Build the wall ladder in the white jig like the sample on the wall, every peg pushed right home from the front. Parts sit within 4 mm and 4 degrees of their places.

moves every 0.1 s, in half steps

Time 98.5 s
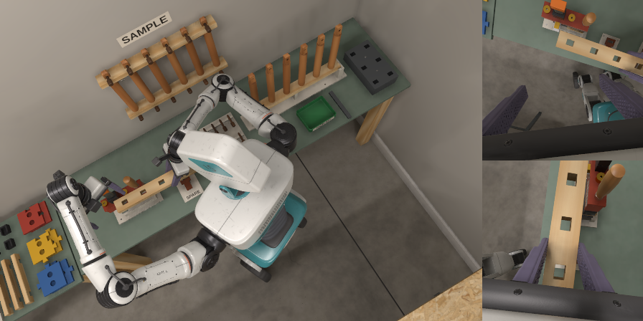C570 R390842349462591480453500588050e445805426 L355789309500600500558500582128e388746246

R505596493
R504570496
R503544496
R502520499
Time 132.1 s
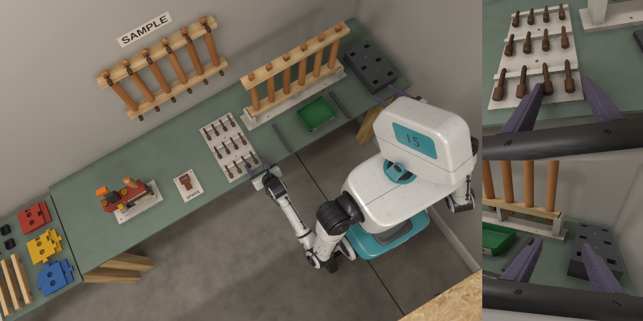C570 R610874449440526575578500563070e667871326 L466903383460564565586502552069e532878277

L525470517
L535452537
L551434562
L585450599509512492460
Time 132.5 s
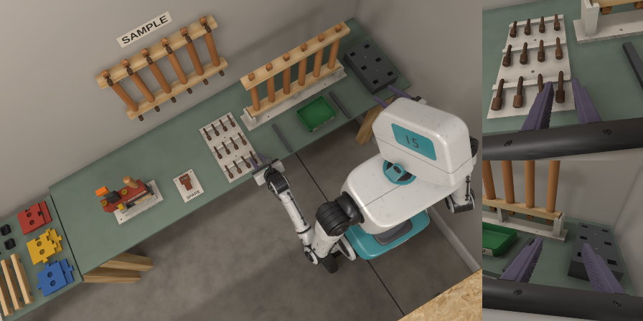C570 R610874449440526575578500563070e667871326 L471895389461564566586501551029e531879284

L556476588502506497471
L551484588
R498500499 L550482586
L535484585500500500500
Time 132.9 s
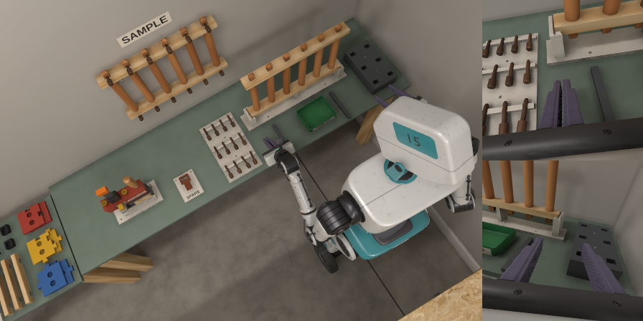C570 R610874449440526575578500563070e667871326 L483891408463564567587500549000e533882302

L516490581
R500500500 L501494561
L492496537
L493498515
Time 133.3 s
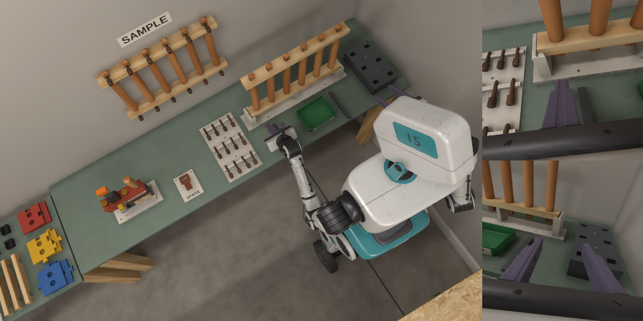C570 R610874449440526575578500563070e667871326 L484889422463565566587500549000e532880315

L496500505
hold
L500500500
L500500497500500500532
L497502488
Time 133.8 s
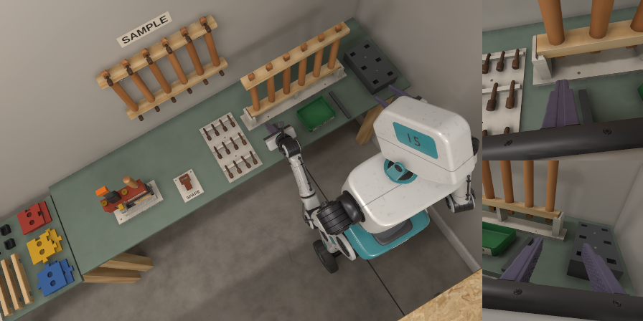C570 R610874449440526575578500563070e667871326 L483889422463565567587500549000e532880315

L495504474
L490508451
L481512430
L478514414
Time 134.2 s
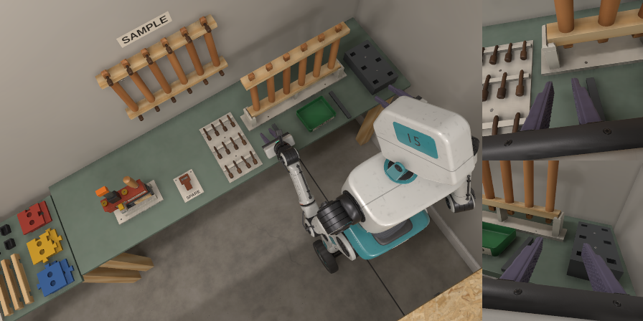C570 R610874449439526575578500563070e667871326 L481891414463565567587500549032e532881305

L478516407
L477516406
L477516406500500500500
L477514412
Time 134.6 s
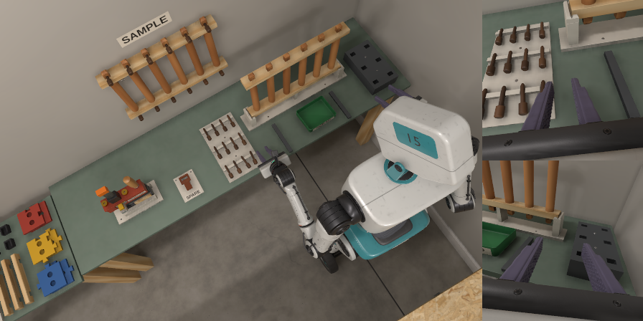C570 R610874449439526575578500563070e667871326 L476894392463564567587500549032e532880284

L480512421
L486510443
L491506465
hold
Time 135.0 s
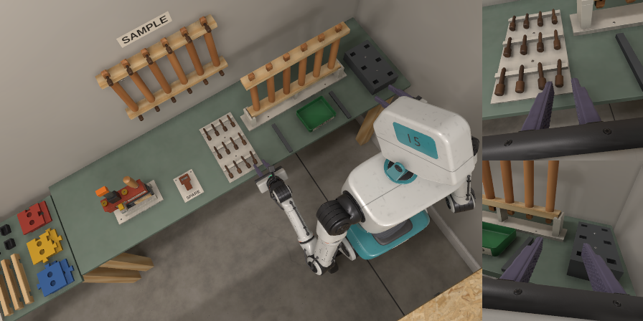C570 R610874449439526575578500563070e667871326 L473896379463564567587500549032e532875271

L498500496
hold
hold
L496504502500506500491
L492506504500510500500
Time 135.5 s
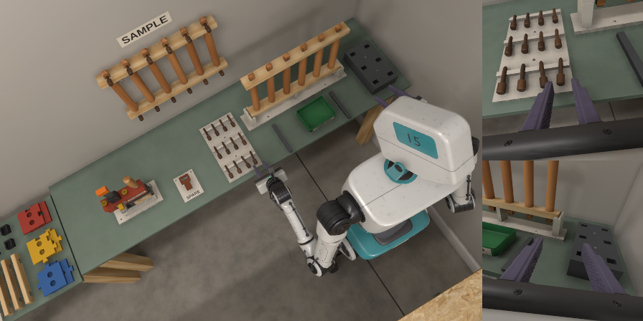C570 R610874449439526575578500563070e667871326 L472897378464564568588500547032e531875270

L491508505500512500500e475494493
L490510510500512500500
L487514513
L489516517500502500500
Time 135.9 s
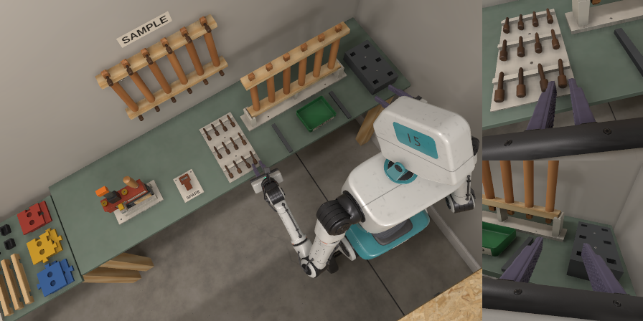C570 R610874449440526575578500563070e667871326 L470899380469564570591500540023e526874269

L494516518
L492514517
L495512514
L495510509
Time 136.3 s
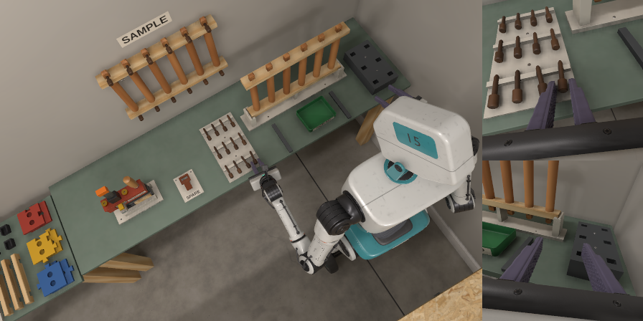C570 R610874449440526575578500563070e667871326 L468902384469564570592500540023e525875272

hold
hold
L500500500500500500477
hold
hold
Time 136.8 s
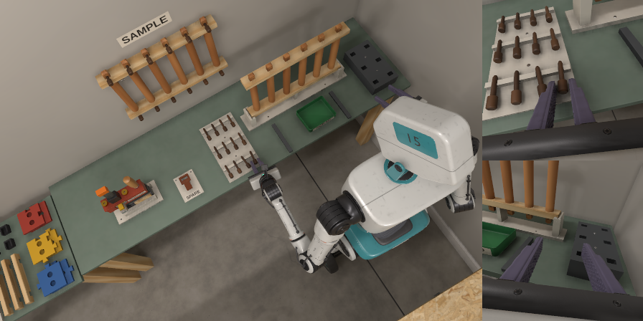C570 R610874449440526575578500563070e667871326 L468903384469564570592500540017e525875273

hold
L500498500
L500486500
L502472504
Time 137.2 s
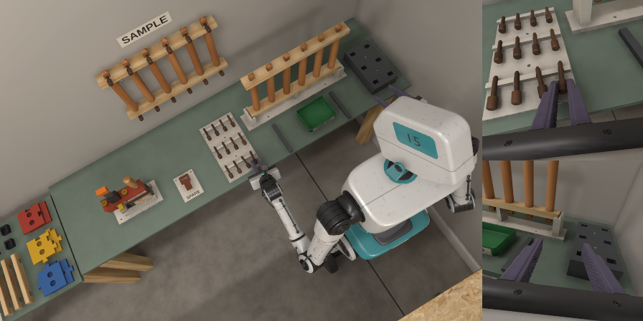C570 R610874449440526575578500563070e667871326 L468901384469564570592500540017e524875273

L514462524500498500500
L529458548500496500500
L545468570500494500500
L552480583500492500500
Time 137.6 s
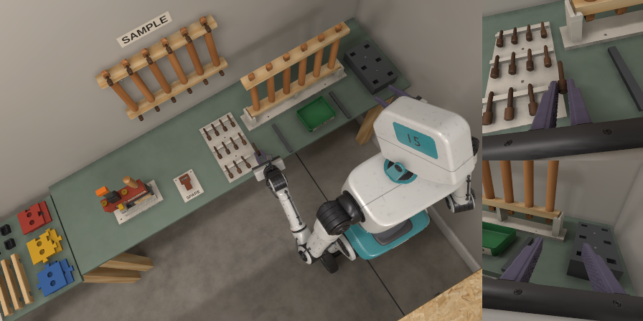C570 R610874449440526575578500563070e667871326 L474894394467564569590500543017e525879284

L554482587500492500500
L553482589500494500500
L537486587500494500500
L518490582
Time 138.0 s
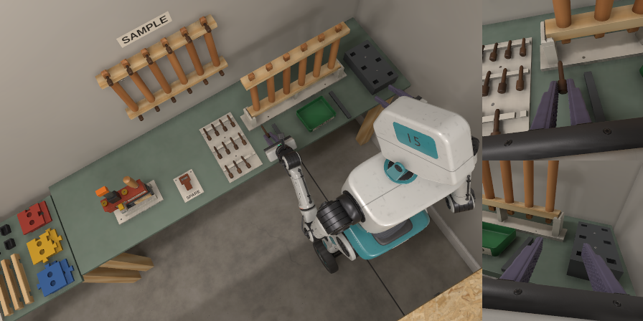C570 R610874449440526575578500563070e667871326 L484890413463565567588500548017e531881305

L501494561
L490498535
L492500517503500500500
hold
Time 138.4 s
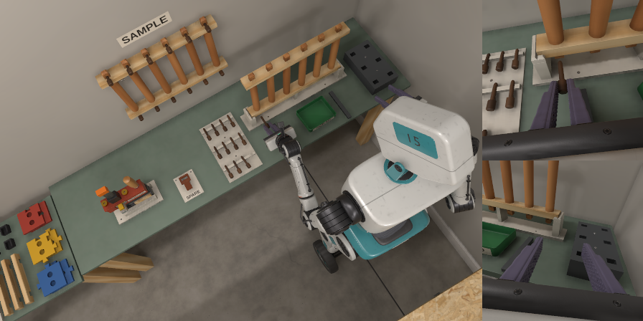C570 R610874449440526575578500563070e667871326 L483889423463564567587500548017e530880314

hold
hold
hold
L495500506
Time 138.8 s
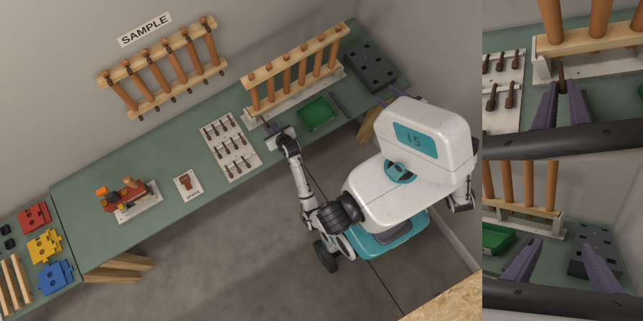C570 R610874449440526575578500563070e667871326 L483889423463564567587500549017e530880314

L491498515498500499500
L487498520
L487498523497500500500
L487500523
